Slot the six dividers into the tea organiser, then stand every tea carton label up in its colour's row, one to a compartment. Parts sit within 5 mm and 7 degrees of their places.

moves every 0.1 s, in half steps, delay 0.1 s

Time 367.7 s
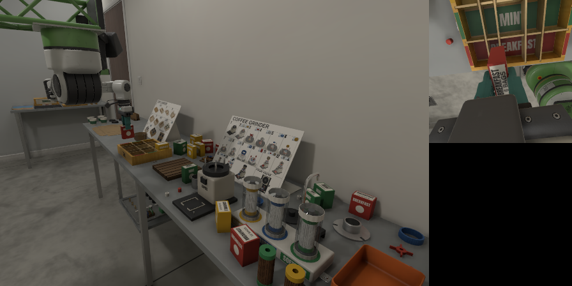C517 R374579578501600500565499424025e336518504

hold
hold
hold
hold
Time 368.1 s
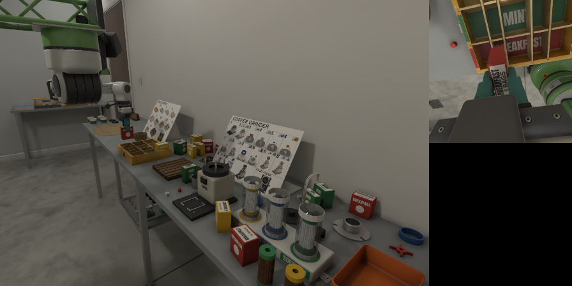C517 R373581580500600500562500421025e338519506

R500528500
R500554498e502524496
R500562498e504526498
R500552500
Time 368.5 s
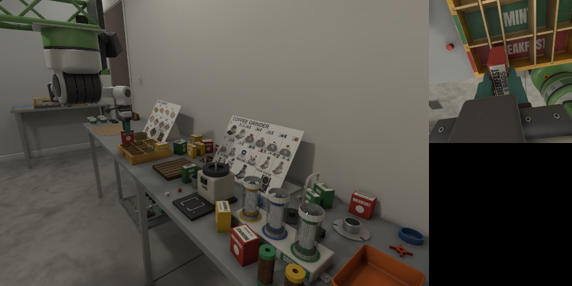C517 R373588580500600500562500421025e338522506

R500554500
R500556500
R500552500
R500542500
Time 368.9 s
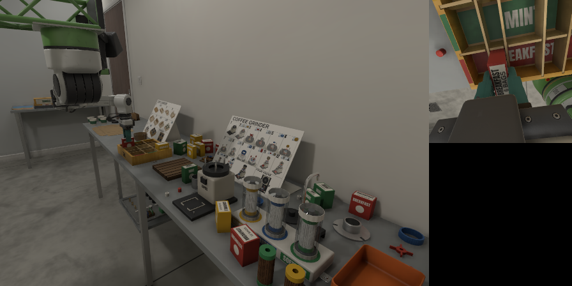C517 R373600580500600500562500422025e339528505

R502522498
hold
R500502500
hold
hold
